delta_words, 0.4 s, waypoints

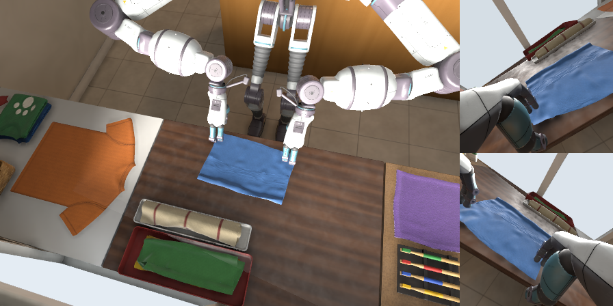R -98 996 607, 0 100 1, -26 1 -97, 61, tips 22 17 153, 30 98 154, 6 98 154. L 165 996 507, 0 100 0, 25 0 97, 61, tips 21 -17 153, 30 -99 154, 6 -98 155. Base. Camera 1812, -6 89 45, 100 7 0

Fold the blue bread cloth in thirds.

R right 1 down 15 away 5 tipaway 1t500500500m499500501 L right 1 down 15 away 3 tipaway 1t500500500i500501500 B500500500
